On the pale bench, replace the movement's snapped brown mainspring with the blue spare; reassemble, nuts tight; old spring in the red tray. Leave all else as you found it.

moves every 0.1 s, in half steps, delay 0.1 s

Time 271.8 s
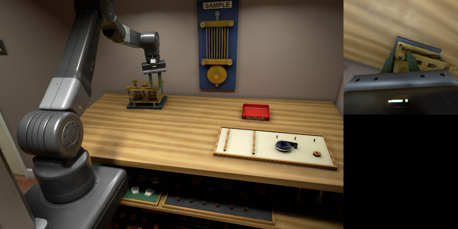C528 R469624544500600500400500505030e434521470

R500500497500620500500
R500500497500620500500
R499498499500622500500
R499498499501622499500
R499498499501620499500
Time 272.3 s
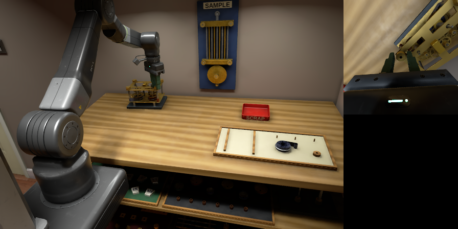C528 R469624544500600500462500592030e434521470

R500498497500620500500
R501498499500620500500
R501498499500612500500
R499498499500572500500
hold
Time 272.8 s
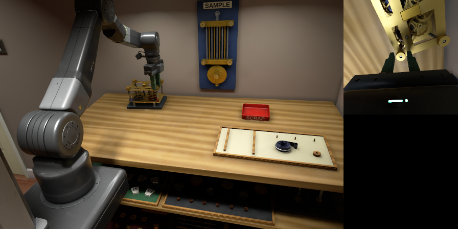C528 R469624544500600500561500579030e434521470

hold
hold
R500498497501500499470
hold
R499498499
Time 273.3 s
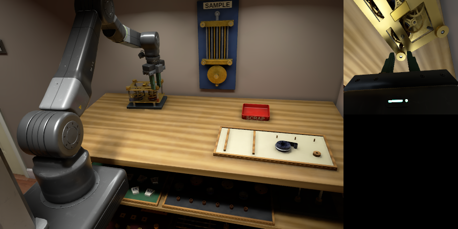C528 R469624544500600500565500576030e434521470

hold
hold
hold
R499498499499474501500
R499498499499426501500
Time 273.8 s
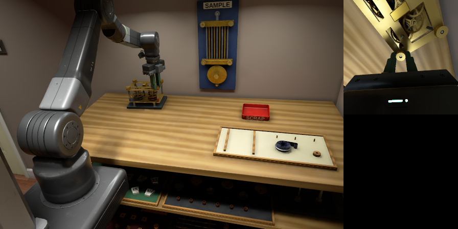C528 R469624544500600500559500581022e434521470

R500498497501392501500
R499498499501380501500
R499498499500378500500
R499498499500380500500
R499498499500380500500
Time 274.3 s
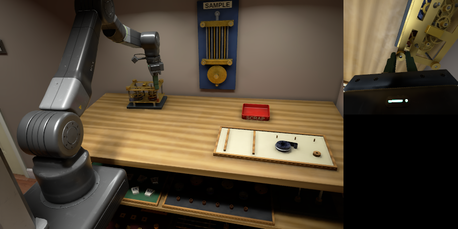C528 R469624544500600500458500591022e434521470

R499498499500378500500
R499498499500378500500
R499498499500380500500
R499498499500380500500
R499498499500380500500
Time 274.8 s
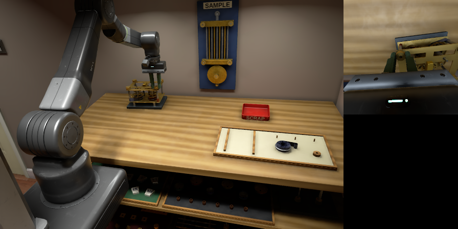C528 R469624544500600500400500502022e434521470

R499498499500378500500
R499498499500378500500
R499498499500380500500
R499498499500380500500
R499498499500378500500
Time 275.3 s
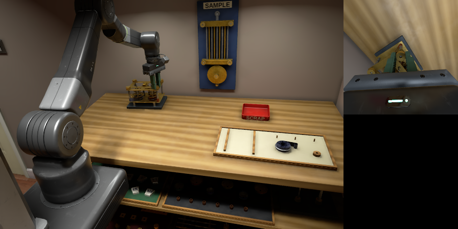C528 R469624544500600500455500411022e434521470

R499498499500378500500
R499498499500380500500
R499498499500380500500
R499498499500380500500
R499498499500378500500
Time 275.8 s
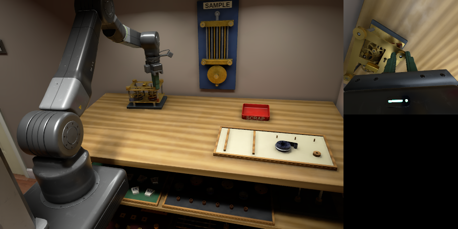C528 R469624544500600500561500420022e434521470

R499498499500406500500
R499498499500454500500
hold
R499498499500498500500
hold
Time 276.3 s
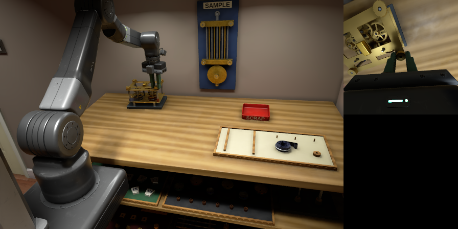C528 R469623544500600500589500454022e434521470

hold
R499498499500500500510
R499498499500500500508
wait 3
R500500497
R500500497500528500500
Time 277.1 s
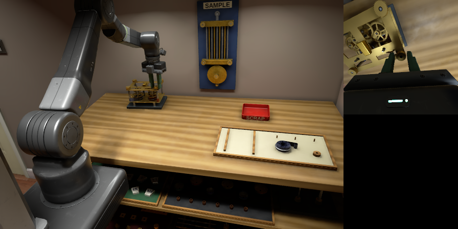C528 R469623544500600500589500454030e434521470

R500498497500576500500
R500498497500608500500
R500498497500618500500
R500498497500620500500
R499498499500620500500
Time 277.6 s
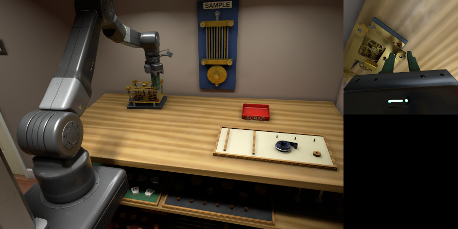C528 R469624544500600500528500404030e434521470

R499498499500622500500
R499498499500622500500
R500498497500620500500
R500498497500620500500
R499498499500620500500
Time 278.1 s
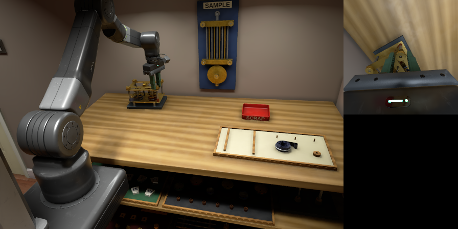C528 R469623544500600500426500433030e434521470

R499498499500620500500
R499500499500622500500
R500500497500622500500
R500498497500620500500
R500498497500620500500
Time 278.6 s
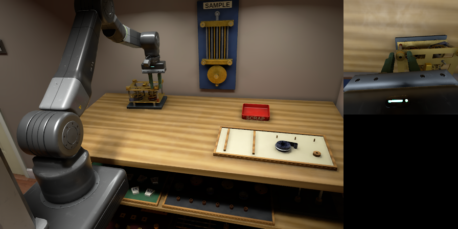C528 R469624544500600500408500538030e434521470

R499498499500620500500
R499498499500620500500
R499498499500622500500
R500498497500622500500
R500498497500620500500
